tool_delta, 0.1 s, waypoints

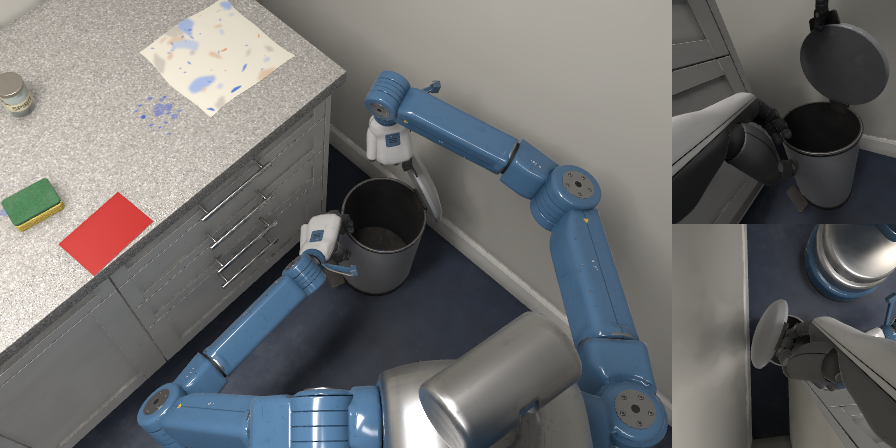R 196 1456 986, -2 74 67, 21 66 -72, 0, tips 47 111 134, 41 156 172, 7 57 91, -14 53 83, -31 53 77. L 88 1701 798, 39 89 23, 5 23 -97, 42, tips 22 -35 177, 33 -98 178, 9 -98 178, -14 -57 94, -31 -55 85. Camera 2102, 3 89 45, 100 -4 0

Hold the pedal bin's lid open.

R500500500t500500500i499500500m500499501r500500500l500500500 L547450510481484491499t500500500i500501500m500500500r499500500l500499500
